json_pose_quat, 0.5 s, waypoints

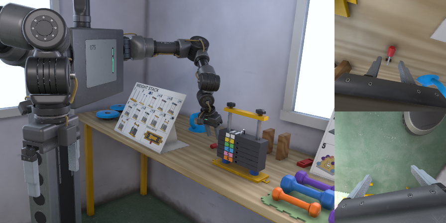R 353 -550 1014, 0 0 -100, 0 100 0, 110. L 501 403 831, 18 32 -93, -87 49 0, 47. Base. Camera 755 -1021 1308, -32 91 -25, 94 34 3
{"right": {"position": [0.353, -0.550, 1.014], "rotation": [0.000, 0.000, -1.000, 0.000], "gripper": 0.110}, "left": {"position": [0.501, 0.403, 0.831], "rotation": [0.164, -0.497, 0.847, 0.096], "gripper": 0.047}, "base": [0.000, 0.000, 0.000]}

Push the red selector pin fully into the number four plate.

{"right": {"position": [0.354, -0.550, 1.014]}, "left": {"position": [0.502, 0.404, 0.779], "rotation": [0.164, -0.500, 0.844, 0.100]}}
